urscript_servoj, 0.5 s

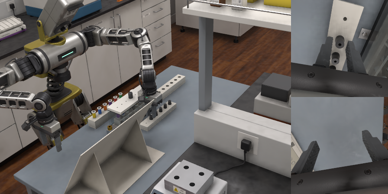R joints 121 78 -123 110 -85 86 -59, 381 -380 121, 0 0 -100, -100 0 0, 80. L joints 96 18 -111 71 -78 74 -40, 532 98 54, 0 -1 -100, -100 0 0, 26. Torso joints 414. Base. Camera 1506 -1112 1071, -55 66 -51, 79 60 -7
servoj([2.1174, 1.3560, -2.1454, 1.9274, -1.4785, 1.5002, -1.0313]) # right
rq_move(69) # right
servoj([1.6711, 0.3209, -1.9365, 1.2355, -1.3585, 1.2877, -0.7036]) # left
rq_move(195) # left
set_torso([0.414])
set_base([0.000, 0.000, 0.0000])

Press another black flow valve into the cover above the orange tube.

rq_move(68) # right
servoj([1.6562, 0.3176, -1.9405, 1.2290, -1.3667, 1.2757, -0.7051]) # left
rq_move(239) # left
set_base([0.000, 0.000, -0.0001])
